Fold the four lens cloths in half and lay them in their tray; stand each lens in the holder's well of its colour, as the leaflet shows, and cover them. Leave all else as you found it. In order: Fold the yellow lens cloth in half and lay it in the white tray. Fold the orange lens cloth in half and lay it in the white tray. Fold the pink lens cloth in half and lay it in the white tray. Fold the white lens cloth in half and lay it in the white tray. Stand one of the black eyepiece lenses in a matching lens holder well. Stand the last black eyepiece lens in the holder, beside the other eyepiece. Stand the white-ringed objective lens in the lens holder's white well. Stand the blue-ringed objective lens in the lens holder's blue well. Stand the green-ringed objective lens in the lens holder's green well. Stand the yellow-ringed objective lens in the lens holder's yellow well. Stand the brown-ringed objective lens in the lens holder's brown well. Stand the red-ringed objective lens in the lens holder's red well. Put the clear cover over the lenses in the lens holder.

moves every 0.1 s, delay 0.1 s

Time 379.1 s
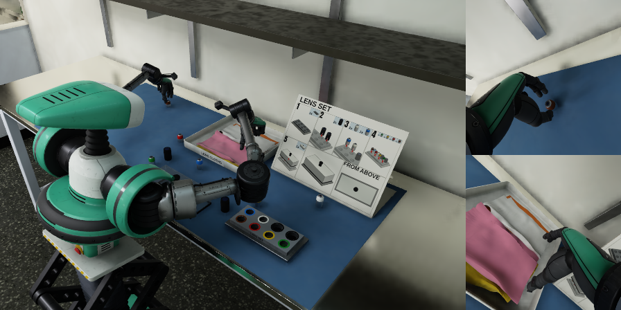C534 R517707582499600504551497586096t515487623i524606624m507606625r490540566l479539560e516675476 L420716698502600508478509403036t515478624i524427625m506426625r490460566l479461559e373681596

L499507500m500501500
L500506500
L500505499
hold
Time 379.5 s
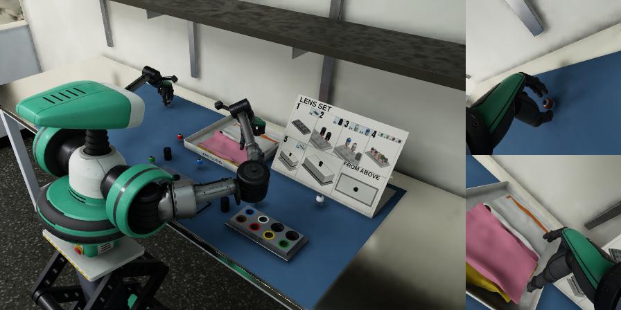C534 R517707582499600504551497586096t515487623i524606624m507606625r490540566l479539560e516675476 L420720698502600508478509403037t515479624i524427625m506427625r490460566l479461560e373682596

hold
hold
L500499501499500500500t500498500i500502500m500502500
L500500501498500500500t500496500m500501500r500500499
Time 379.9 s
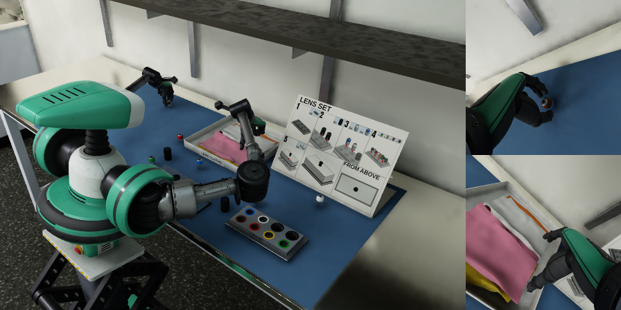C534 R517707582499600504551497586096t515487623i524606624m507606625r490540566l479539560e516675476 L420720698502600508478508403036t515479624i524428625m506428625r490460566l479461560e373682596

L501500501498500501500t500498500i500502500m500501500
L500500500498500501500t500498500
Lt500494499i500503500m500503500r500500499l500500499
L500500499499500500500t500499500i500501500m500499500r500500501l500501500
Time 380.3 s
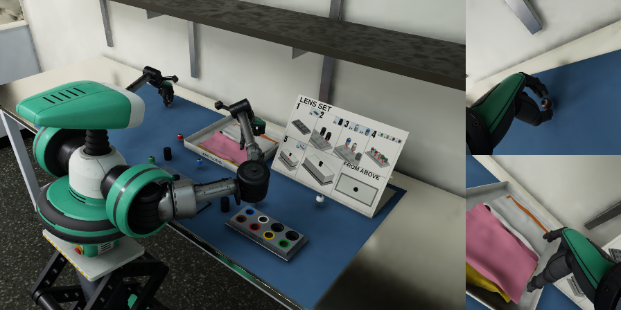C534 R517707582499600504551497586096t515487623i524606624m507606625r490540566l479539560e516675476 L420720698501600506478506403028t515474624i524431625m506430625r490460565l479461559e378679595

Lt500496500i500503500m500502500r500500499l500500499
Lt500500501r500500501l500500501
Lt500496500i500505500m500504500
Lt500496500i500505500m500504500
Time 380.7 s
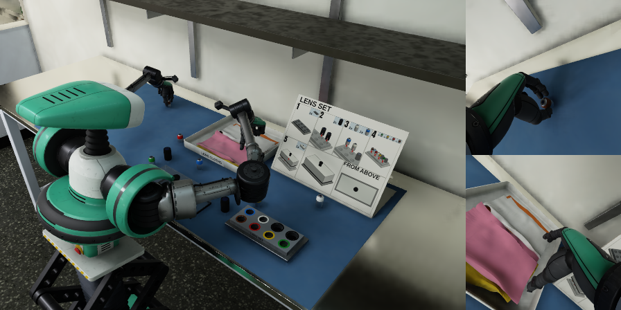C534 R517707582499600504551497586096t515487623i524606624m507606625r490540566l479539560e516675476 L420720698501600505478505403024t515472625i524435625m506432625r490460566l479461560e378679595

Lt500495500i500505500m500504500
Lt500501500i500505500m500504500
Li500501500m500504501
Lm500504500
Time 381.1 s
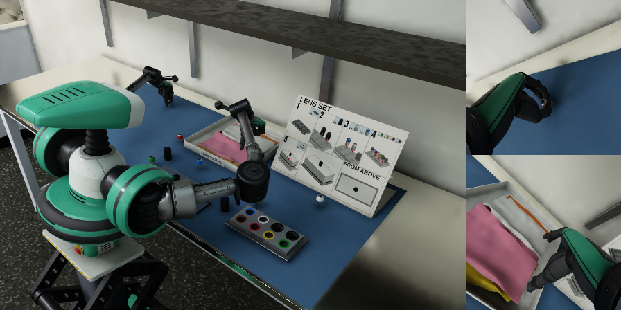C534 R517707582499600504551497586096t515487623i524606624m507606625r490540566l479539560e516675476 L420720698501600505478505403020t515472625i524438626m506436625r490460566l479461560e378679595

Lm500505500
Lt500495499i500503499m500501499r500500499l500500499
Lt500490498i499505499m500502499r500500497l500500497
Lt500489498i499505499m500503498l501500497
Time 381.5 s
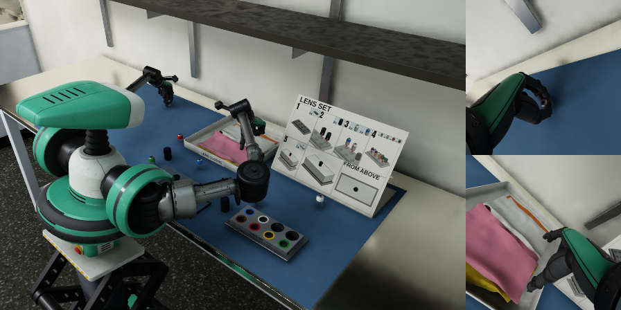C534 R517707582499600504551497586096t515487623i524606624m507606625r490540566l479539560e516675476 L420720698501600505478505403018t515472624i524439625m506437626r490460565l478461559e378679595

Lt501491498r500500497
Lm500504498r500500497l501499497
Lr500500497
Lr500500497l500500498
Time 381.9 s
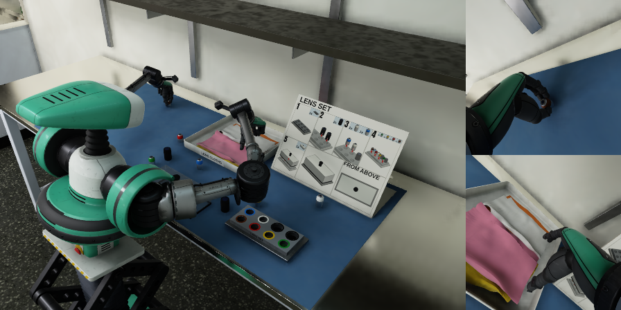C534 R517707582499600504551497586096t515487623i524606624m507606625r490540566l479539560e516675476 L420720698501600505478505403017t515471624i523439625m507438625r490460561l479460555e378679595

Lr500500497l500500498
hold
hold
L500495500r500499498l500499498
L499491500
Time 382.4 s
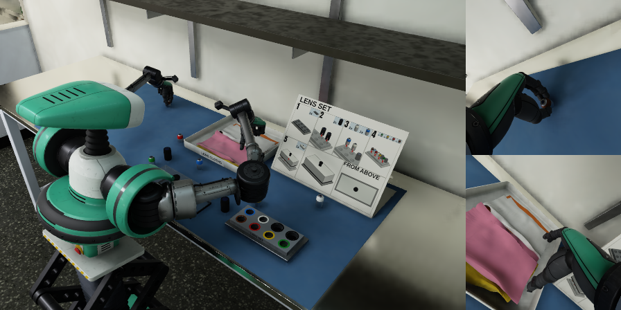C534 R517707582499600504551497586096t515487623i524606624m507606625r490540566l479539560e516675476 L420720698501600505478505403017t515471624i523439625m507438625r490460558l479460553e378679595

L500486499
L499484499r499498499l500499499
L499483499
L498483498t501490497i499506498m499505498
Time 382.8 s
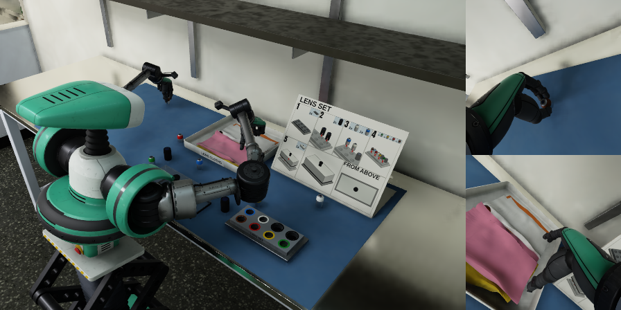C534 R517707582499600504551497586096t515487623i524606624m507606625r490540566l479539560e516675476 L419713698501600505478505403017t515471624i523439625m507438625r490458556l478458551e378676595

L497482496t501489497r500499499
L495482495t501488497
L493483493e478501502
L491483491i499506498
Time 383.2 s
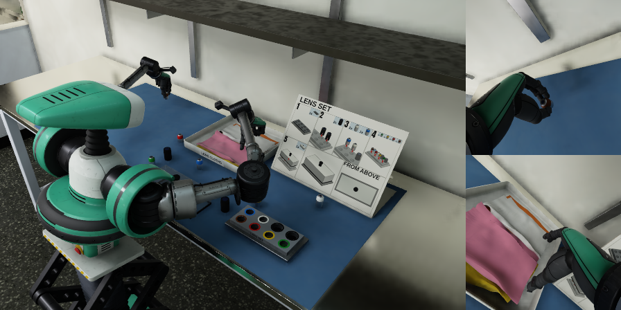C534 R517707582499600504551497586096t515487623i524606624m507606625r490540566l479539560e516675476 L417706696501600505478505403017t515470624i523439625m506438625r490457556l478458551e372676596

L489484488
L488485486
L487487485500500500500
L486489485
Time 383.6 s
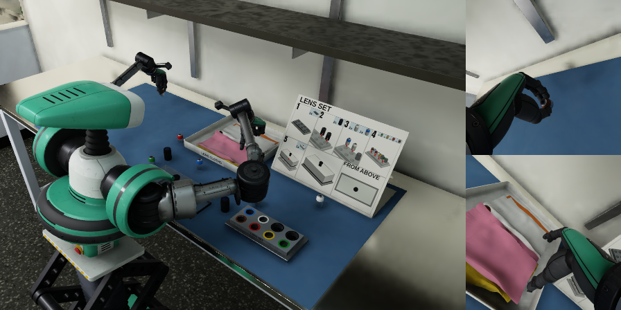C534 R517707582499600504551497586096t515487623i524606624m507606625r490540566l479539560e516675476 L413702691501600505478505403017t515470624i523439625m506438625r490457556l478458551e361678597

L486490485
L487492486
L489493488
L492495490
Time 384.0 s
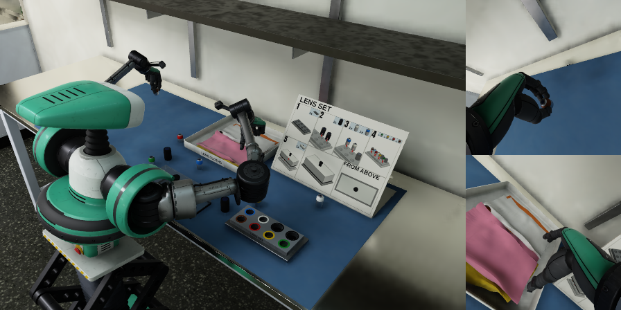C534 R517707582499600504551497586096t515487623i524606624m507606625r490540566l479539560e516675476 L408699685501600505478505403017t515470624i523439625m506438625r490457556l478458551e352680596

L495497494
L498499497
hold
hold
hold
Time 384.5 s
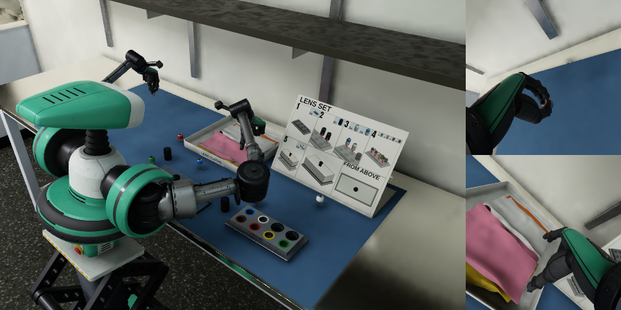C534 R517707582499600504551497586096t515487623i524606624m507606625r490540566l479539560e516675476 L407698684501600505478505403017t515470624i523439625m506438625r490457556l478458551e349680595

B496499500
B486495500
B472490500
B458485500
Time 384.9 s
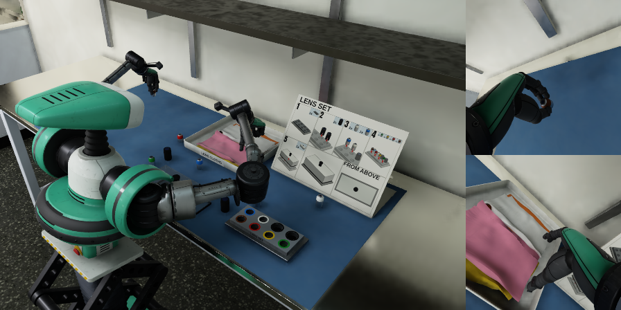C534 R515708578499600503551498586096t515487623i524606624m507606625r490540566l479539560e513675470 L406700680501600504478504403017t515470624i523439625m506438625r490457556l478458551e348680590

B447482501
B442480501
L499498498501500500500 B443481501
L500501501 B448483500
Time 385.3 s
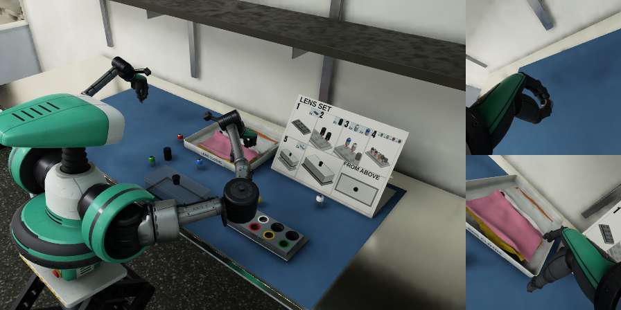C534 R506706555500600505551496586096t515487623i524606624m507606625r490540566l479539560e505675449 L396698656501600505478505403017t515470624i523439625m506438625r490457556l478458551e339680569

B458486500
B471490500
hold
hold
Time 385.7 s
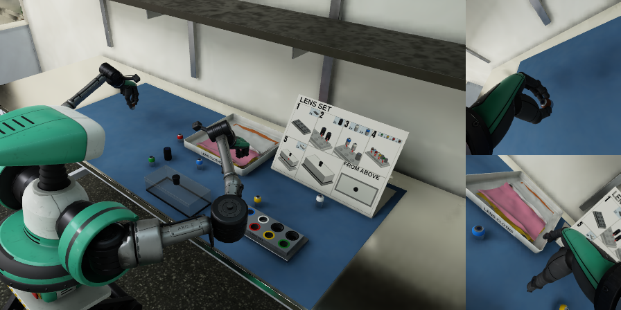C534 R501706542500600505551496586096t515487623i524606624m507606625r490540566l479539560e500675437 L390697644501600506478506403017t515470624i523439625m506438625r490457556l478458551e333680556

hold
hold
hold
Lt500489497i499507498m500504499
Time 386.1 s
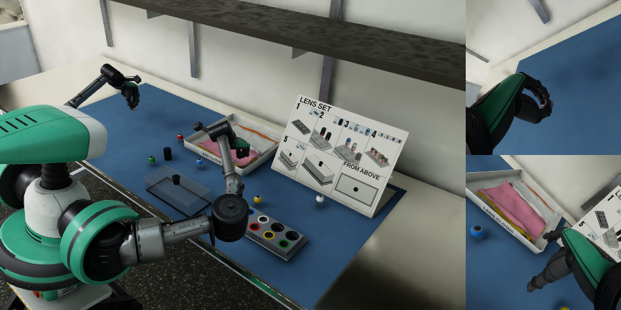C534 R501707544499600504551497586096t515487623i524606624m507606625r490540566l479539560e500675437 L391698645501600505478505403017t515470624i523439625m506438625r490457556l478458551e333680556

hold
hold
hold
hold
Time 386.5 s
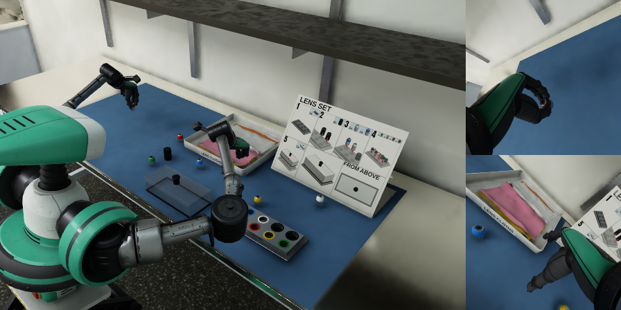C534 R501707544499600504551497586096t515487623i524606624m507606625r490540566l479539560e500675437 L391699645501600505478505403016t514470624i524440625m506437626r490457556l478458551e333680556

hold
R499498494500502500500t500503501i500499500m500499500
R499497490500504500500t500509503i500496502m500495501r500501498l500500498
R499496486500506500500t500501500i500497501m500499500r500501500l500500499
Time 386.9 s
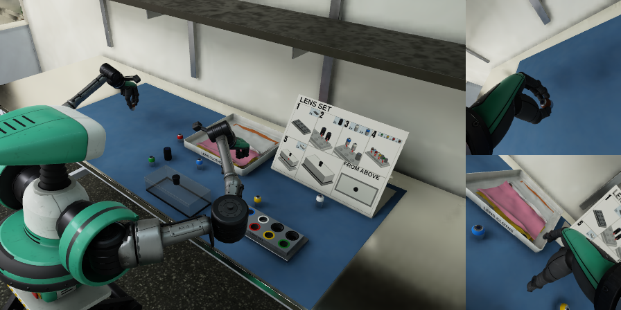C534 R501706542500600504553497585096t515491624i524604625m507605626r490540566l479539559e500675436 L391698645501600505478505403016t514470624i524440625m506437626r490457556l478458551e333680556

R499495484500507500500t500510502i500492502m500494500r500500499l500500499
R499495481500508499500t500501500i500499500m500499499r500500501l500500501
R498495480500509499500t500503500i500500499m500496500
R498496479499510500500t500501499i500504498m500496500
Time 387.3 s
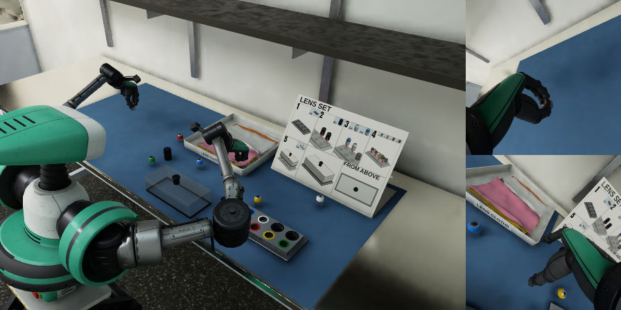C534 R501705535501600505562496578088t515496625i523596627m507601625r490540566l478539559e502674431 L391698645501600505478505403016t514470624i524440625m506437626r490457556l478458551e333680556

R498496478499511500500t500503499i500501498m500495500
R497496477499512500500t499504500i501498498m500495500
R497497476499512499500t499505500i501495498m500495500 Lt502489497m500505498
R497497476499512499500i500499499m500495500
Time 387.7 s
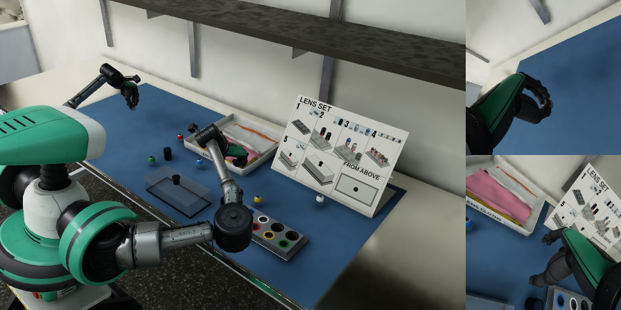C534 R500703526502600504574496567078t515500624i524593625m506594625r490540566l478539560e503673426 L391698645501600505478505403016t514470624i524440625m506437626r490457556l478458551e333680556

R497498477499513500500t500505500i500495500m500495500
R496499478499513500500t500504500i500495500m500495500
R495501478499514500500t500506500i500497500m500498500
R495502478499515500500t501517499i499492500m500492499r500500498l501501498
